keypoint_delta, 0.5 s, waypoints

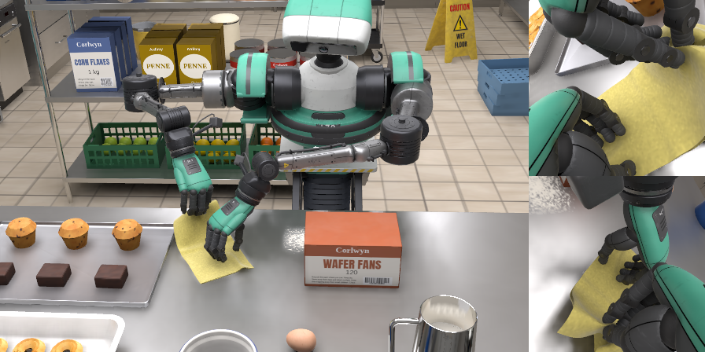R -181 794 1293, -8 99 12, 51 15 -85, 0, tips 14 39 125, 21 52 126, 3 49 126, -13 47 122, -28 49 109. L -117 855 1210, 3 100 2, 89 -3 45, 29, tips 15 -25 124, 21 -69 125, 4 -69 126, -12 -68 122, -27 -71 109. Camera 872, -2 48 88, 100 4 0

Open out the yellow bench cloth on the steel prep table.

R500500500498499504502501496t501515495i499490497m500497498l500500500 L497501498493501497510501505t500495500i500505500m500504499r500506500l500507500
